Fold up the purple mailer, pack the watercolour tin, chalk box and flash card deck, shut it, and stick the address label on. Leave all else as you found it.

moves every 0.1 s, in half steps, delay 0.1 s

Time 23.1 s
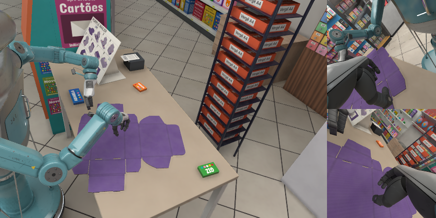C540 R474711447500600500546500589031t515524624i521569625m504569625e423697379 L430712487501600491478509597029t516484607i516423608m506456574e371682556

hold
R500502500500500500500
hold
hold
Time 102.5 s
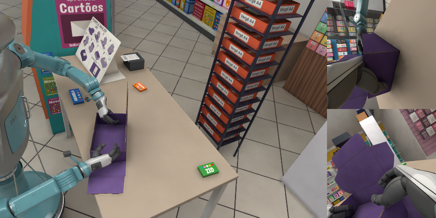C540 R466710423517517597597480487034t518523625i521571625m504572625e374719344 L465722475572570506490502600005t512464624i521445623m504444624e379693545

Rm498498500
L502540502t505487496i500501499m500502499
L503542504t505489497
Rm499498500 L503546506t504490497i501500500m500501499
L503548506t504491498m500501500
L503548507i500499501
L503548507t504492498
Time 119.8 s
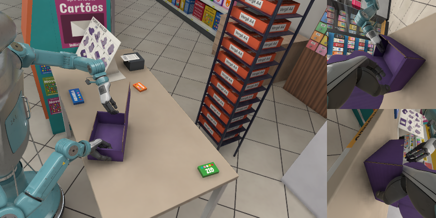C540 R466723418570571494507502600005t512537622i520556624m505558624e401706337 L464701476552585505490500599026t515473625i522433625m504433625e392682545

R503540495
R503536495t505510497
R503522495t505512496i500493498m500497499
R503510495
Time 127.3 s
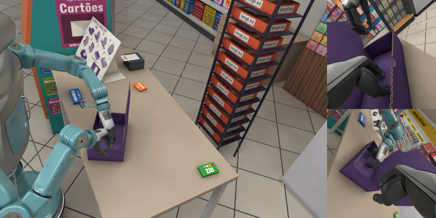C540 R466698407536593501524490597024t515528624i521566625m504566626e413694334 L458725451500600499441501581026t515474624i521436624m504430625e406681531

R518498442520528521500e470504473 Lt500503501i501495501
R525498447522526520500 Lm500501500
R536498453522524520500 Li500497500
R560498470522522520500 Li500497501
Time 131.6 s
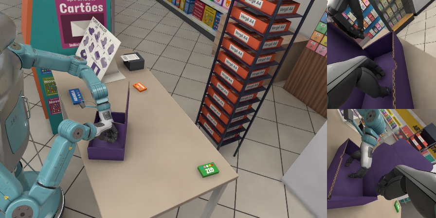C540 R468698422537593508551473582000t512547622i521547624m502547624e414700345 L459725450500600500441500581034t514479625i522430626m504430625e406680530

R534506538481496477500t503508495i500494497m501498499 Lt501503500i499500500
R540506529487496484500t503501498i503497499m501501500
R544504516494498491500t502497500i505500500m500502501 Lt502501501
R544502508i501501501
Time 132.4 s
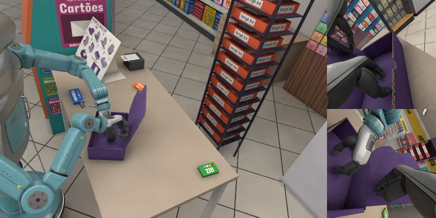C540 R482698430553585497543476587000t514542622i523551626m503547624e421697353 L459725450500600500441500581034t514479625i521429625m504430625e406681531

Lt503498500
Ri500499500 Li499503500
R504504499 Lt503500500i499500500m500498500
R482504501t499496500i500502500m499507502 L497534507i500499500
R452504505t499489501i501511501m498515503 L497530507t504500501m500498500
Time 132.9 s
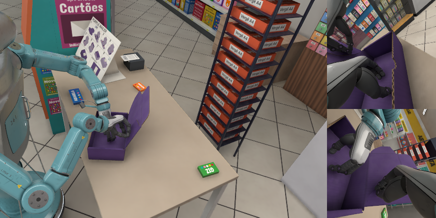C540 R482698430553584497543475587000t514541622i523550626m503547624e421697354 L459725450500600500442500581034t514479624i521430625m504429625e406681531

R434506506499502506500t499483501i500519501m499516502 L497514507
R432506507500502512500t500485501i500518501m499515501 L498492509
R440508507502504520500t501491501i499512500m500514500 L494460522500494500500
R448510506503506528500i499504499m501512499 L491426538498486498500t501500500
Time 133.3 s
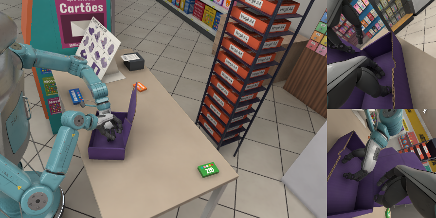C540 R469699432549587497545477586027t513525623i523568627m502565626e419700354 L458724452499600501441499581035t517478625i521429625m504428625e406680531

R456510504504508532500t501500501m502505500 L490410553t498500499
R462512505504508532500m502499500 L492408556
R474508503502506522500 L498414564500504498500
L504428575495508497500t499500500
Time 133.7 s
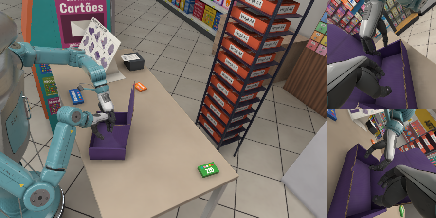C540 R460701433530596498554485583032t514523624i522569626m504571625e419701358 L456705462500600500437501577035t516478624i521429625m504428625e403673539

R498502500t501501500i499500500m500499500 L509456590491510494500e449474554
Rm500499500 L513482601486508492500
L510498575491506494500
hold
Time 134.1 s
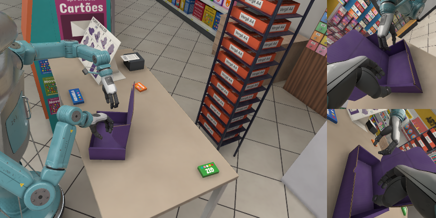C540 R459701433528596497555486583031t515524624i521569626m504570625e419701358 L458697481505600492442509581035t515478625i521429625m504428625e393667550

L502502502500500498500
hold
hold
hold
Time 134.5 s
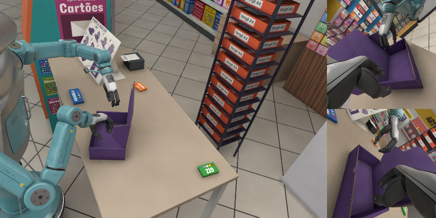C540 R459701433528596497555486583030t515524624i521569626m504569625e418701358 L459697483507599491442511581035t515478625i521429625m504428625e390667552

hold
R498500500 L500502498
hold
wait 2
R502510512503504514500t500496500i500504500m500504500 L509502537499500494500
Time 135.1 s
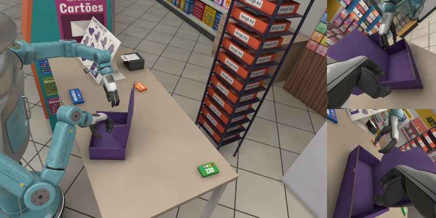C540 R459701433528596497555486583030t515524624i521569626m504569625e418701358 L459697482506599492442511581035t515478625i521429625m504428625e390667552

R504520522505506528500t500490500i500510500m500510500 L520502576498498488500
R504524530504508534500t500488500i500512500m500512500 L526502595497498484500
R506528529504508532500 L529500590495498487500
R503550528502510524500 L544500571492494491500
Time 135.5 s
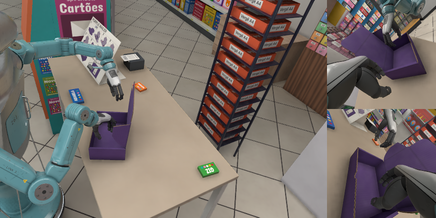C540 R459705438509600499560495580051t515514624i521580626m504580625e419701364 L463697497515598490443517580035t515478625i521429625m504428625e384667556

R501572526503510514500 L563500551486492499500
R500578522501508506500e476526501 L580500528481490508500
R501570514500506502500e479520496 L589500510478488512500
R499554506500504500500 L592498501476486515500
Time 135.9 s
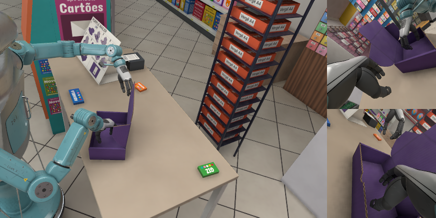C540 R459717442500600500565500576055t515512624i521582626m504582625e416705367 L475697506515597481439524575035t515478625i521429625m504428625e388669553

R498540502 L586500500478486512500
R500532500 L553500498485492509500
R500532498 L520500498
R500534498m500501500
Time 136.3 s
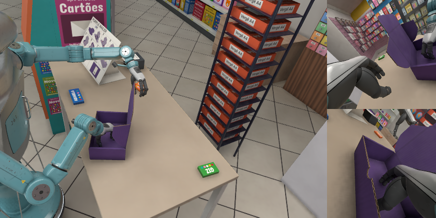C540 R459725443501600501566499575055t515511624i521581626m504581625e413708366 L491697505508594467431529566035t515478625i521429625m504428625e402669542

hold
R497534496i501502500
Rt501502501i501503500
Ri501504500m500502501
hold
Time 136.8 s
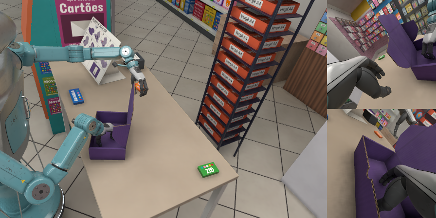C540 R459725444500600501566499575056t515510624i521581625m504582625e413707367 L491697505508594468431529566035t515478625i521429625m504428625e402669541

Rt501502501 L504502501
Rm500502501 L507502503
Ri500503500
hold
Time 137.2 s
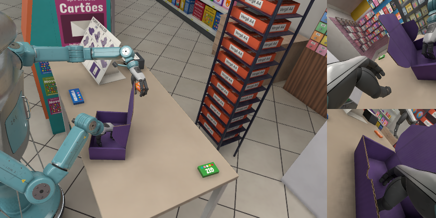C540 R459725444500600500566500575056t515511624i521582625m504582625e414707367 L491697506508594468430529566035t515478625i521429625m504428625e403669541

Rt502502500m500503501
hold
Rt502503500
L503502495t500494500i500505500m500505500
L503502485
Rt502503501m500503501 L504502477i500505500m500505500e498498502
Ri500500501 L503502475500498500500t500495500i500505500m500505500e498498502
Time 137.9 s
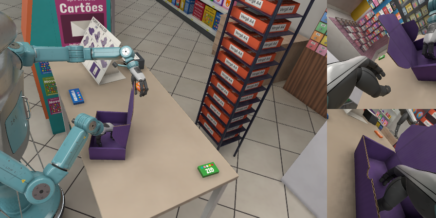C540 R459725444500600500566500575057t515511624i521583625m504582625e414707367 L491696505509594468431529566030t515475625i521431626m504430625e403669541

L504502477t500495500i500505500m500505500e498500500
L502504477i500506500m500505500
Rm500503501 L504504477t499495500i500506500m500505500
L504502477t499495500i500506500m500505500
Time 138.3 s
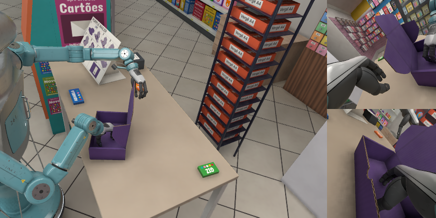C540 R459725444500600501566499575057t515511625i521583626m504583625e414707367 L491696499509594468430529565016t516469625i521438626m504437625e403669541

L503502475t500495500i500506500m500505500
Rt503504501i499500500 L501502475t500495500i500506500m500505500
Rt503504500 L490502478t500495500i500506500m500505500
Rt501505500i500499500m500499500 L470502483t500495500m500505500
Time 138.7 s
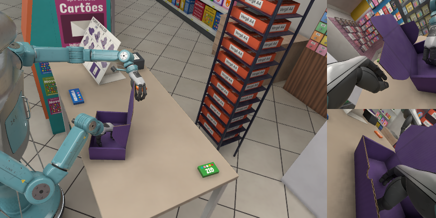C540 R459725444500600501566499575057t515511625i521583626m504583625e414707367 L491696495509594468430529565005t515464625i521444626m504443625e403670540

Rt501510499i500495499m500497499 L453504488t500498499i500503499m500501499
Rt501515498i500491499m500495499 L446504492t501489496i499508497m500504498
Rt501514499i500492500 L445502488502500498500t503477490i499516493m500508496
Rt501511499i500493500m500499500 L449502479504500497500t504474488i498518491m501509496e463494531
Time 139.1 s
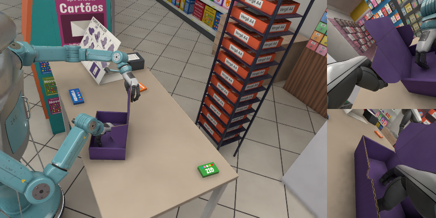C540 R459725444500600500566500575056t514511624i521583625m504580625e414707367 L482696491509594468430529565000t515459624i521449626m504448624e397671546

Rt501509500i500495500m500501501 L454502470509502492500t504483493i501513494m501504498
Rt501507500i500496500m500502501 L458502463516502487500t503492497i503506498m500501500
Rt501506500i500497500m500502500 L461504456523504481500t504481491i499513494m500504498
Rt501505500i500498500 L465506454527504479500t505469483i497521489m500509495
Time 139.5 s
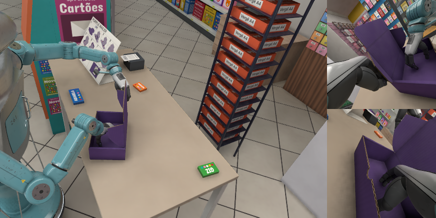C540 R459725444500600501566499575056t514510624i521583625m504579625e413707367 L472697486515595475432529567000t514457623i522451625m505450624e390670552

Rt501504500m500503500 L473506452528506474500t506467482i495521488m501510494
L483506450527506472500t505473484i495515491
Rt501505501i501501501 L493504440527508472500t506475486i497517490
R496534499i501504501 L505502438527508470500t506475485
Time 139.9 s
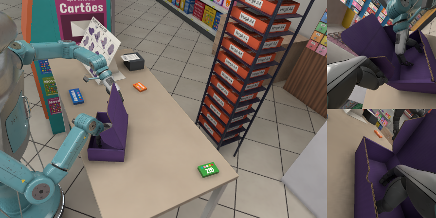C540 R459725444501600501566499575057t513507624i520578625m504580625e413708366 L467698480529595490437527573000t513449621i521455623m504450624e389670553

L524504455527506472500t504481489i499513493m498508496
L538506466522506478500t503488493i499508496m497505497
Rt503506500i501502500 L547506477515504483500t502495496i501503499m498502499
Rt503509500i501501500m500499500 L547504489t501503500i502498501m500499501
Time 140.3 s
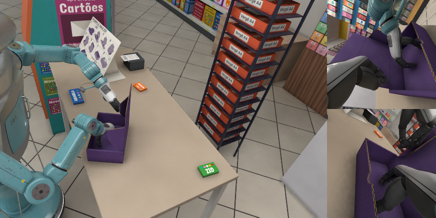C540 R459725443500600501566499575058t512508624i520579625m504581625e414707367 L470698469549587506447525581000t513449620i521456623m503449624e396673546

L544502498t499507502i500494503m500498502
L545502502m500498502
Rt503508500 L537504503t499506501
Rt503507500 L523504504i501497501
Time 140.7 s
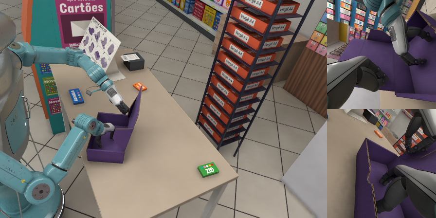C540 R459725443500600500566499575058t513508624i520579625m504581625e414707367 L479698467552585508449524582000t513451620i523453625m503450625e400673541

Ri501502501m500500501 Lt499505501m499497502
Rt502506501 Lt498505501m499496502
Li502496502
Ri501503500 L500502502t498505501
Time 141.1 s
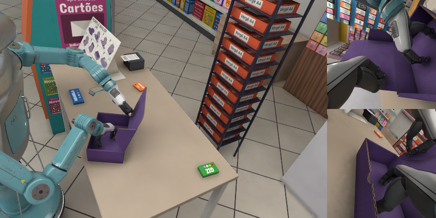C540 R459725443501600501566499575057t513508624i520579625m504581625e413707366 L481698467553585508449524582000t513453620i523453624m503450625e401673541

Rt502505500 L471502495t498509501i503493502m499492502
L439500489t497516502i501487503m498487503e479502520
Rt503508500i500501500 L431488489495490505500t498519502i502482503m498486502
L443472490490482512500t500514501i501484502m499488500
